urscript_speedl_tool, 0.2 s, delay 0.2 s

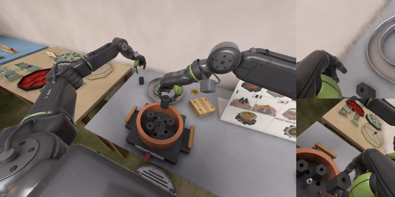R 75 306 274, -7 100 1, -91 -6 42, 18, tips 15 24 124, 15 69 126, 7 45 65, -10 42 58, -21 41 53. L -52 387 618, 4 100 4, -69 6 -72, 34, tips 15 -13 124, 15 -80 126, 6 -44 74, -10 -40 66, -22 -39 59. Base. Head 23 48. Camera 515, 0 75 66, 100 0 0

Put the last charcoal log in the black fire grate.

speedl(in_tool([-0.004, 0.000, 0.035, 0.00, 0.00, 0.00]), a=5) # right
rq_move(247) # right
set_thumb([0.001, -0.013, 0.001]) # right
set_index([-0.004, 0.012, 0.001]) # right
set_middle([0.000, -0.005, 0.009]) # right
set_ring([0.000, 0.000, 0.005]) # right
set_little([-0.002, -0.005, 0.005]) # right
speedl(in_tool([-0.006, 0.003, 0.035, 0.00, 0.00, 0.00]), a=5) # left
rq_move(164) # left
set_thumb([0.000, 0.000, 0.000]) # left
set_index([0.000, 0.000, 0.000]) # left
set_middle([0.000, 0.000, 0.000]) # left
set_ring([0.000, 0.000, 0.000]) # left
set_little([0.000, 0.000, 0.000]) # left
set_base([0.000, 0.000, 0.00])
set_head([0.00, 0.00])
